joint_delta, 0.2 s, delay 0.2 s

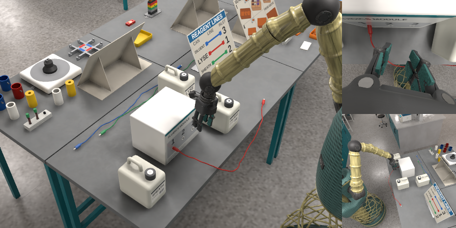R joints 156 -9 0 117 7 -34 46, 664 -190 196, 9 -6 -99, -75 -66 -2, 45. Torso joints 575. Base. Camera 680 1079 1396, 7 -74 -67, -100 -9 0

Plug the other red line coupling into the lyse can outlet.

R571525417590508493531500 T501 B500500500
